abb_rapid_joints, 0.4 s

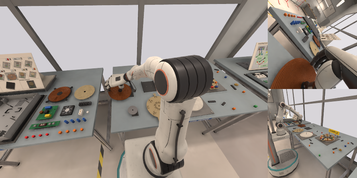R joints -7 11 117 56 56 -153, 578 238 45, 35 19 -92, -1 98 20, 66, tips 22 26 177, 30 113 178, 6 113 178, -18 113 173, -39 117 156. Torso joints 424. Base. Head -8 47. Camera 20 146 631, 68 -10 -73, -14 -99 0
MoveAbsJ [-7.1,11.5,117.4,55.8,56.3,-152.5], vmax, fine, tool0;
g_MoveTo 65.8;
Set_thumb [22.2,25.8,176.6];
Set_index [29.6,112.6,178.0];
Set_middle [5.8,113.2,177.7];
Set_ring [-17.6,113.4,172.7];
Set_little [-38.9,116.8,155.5];
Set_torso [424.2];
Set_base [0.0,0.0,0.0];
Set_head [-8.0,46.9];

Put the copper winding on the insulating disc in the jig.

MoveAbsJ [-5.9,11.8,117.9,55.8,57.7,-154.0], vmax, fine, tool0;
g_MoveTo 72.6;
Set_thumb [25.5,18.7,176.7];
Set_index [29.5,112.7,178.0];
Set_ring [-17.6,113.5,172.8];
Set_little [-38.9,116.9,155.5];
Set_head [-7.9,47.0];
